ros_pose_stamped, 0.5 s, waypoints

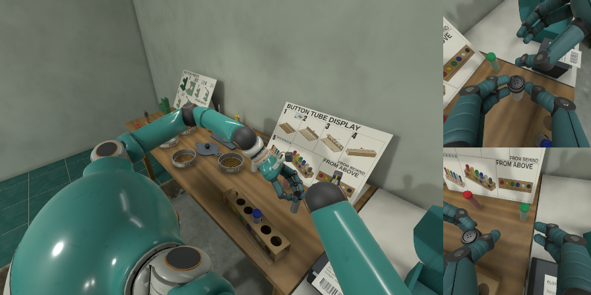R 520 -283 160, 65 18 -74, 28 -96 1, 55, tips 0 -37 145, 12 36 147, -12 36 147. L 496 -198 157, 30 -66 -69, -92 -39 -3, 22, tips 0 20 145, 12 -20 146, -12 -19 147. Base. Camera 71 -423 646, 48 67 -57, 79 -61 -6
right_pose: {position: {x: 0.5204, y: -0.2832, z: 0.1600}, orientation: {x: -0.923, y: -0.133, z: -0.357, w: 0.047}}
right_gripper: {position: 0.0554}
right_thumb: {thumb_x: 0.0000, thumb_y: -0.0368, thumb_z: 0.1453}
right_index: {index_x: 0.0115, index_y: 0.0356, index_z: 0.1467}
right_middle: {middle_x: -0.0115, middle_y: 0.0357, middle_z: 0.1468}
left_pose: {position: {x: 0.4965, y: -0.1977, z: 0.1568}, orientation: {x: 0.763, y: -0.512, z: 0.335, w: 0.207}}
left_gripper: {position: 0.0221}
left_thumb: {thumb_x: 0.0000, thumb_y: 0.0199, thumb_z: 0.1449}
left_index: {index_x: 0.0115, index_y: -0.0199, index_z: 0.1462}
left_middle: {middle_x: -0.0115, middle_y: -0.0186, middle_z: 0.1466}
base: {forward: 0.0000, left: 0.0000, turn_left: 0.000}

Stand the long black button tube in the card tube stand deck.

right_pose: {position: {x: 0.5204, y: -0.2831, z: 0.1602}, orientation: {x: -0.923, y: -0.133, z: -0.357, w: 0.047}}
right_gripper: {position: 0.0555}
right_index: {index_x: 0.0115, index_y: 0.0355, index_z: 0.1468}
right_middle: {middle_x: -0.0115, middle_y: 0.0359, middle_z: 0.1469}
left_pose: {position: {x: 0.3843, y: -0.2229, z: 0.1432}, orientation: {x: 0.720, y: -0.576, z: 0.316, w: 0.225}}
left_gripper: {position: 0.0072}
left_thumb: {thumb_x: 0.0000, thumb_y: 0.0127, thumb_z: 0.1423}
left_index: {index_x: 0.0115, index_y: -0.0148, index_z: 0.1445}
left_middle: {middle_x: -0.0115, middle_y: -0.0124, middle_z: 0.1449}
base: {forward: -0.0002, left: -0.0002, turn_left: 0.000}
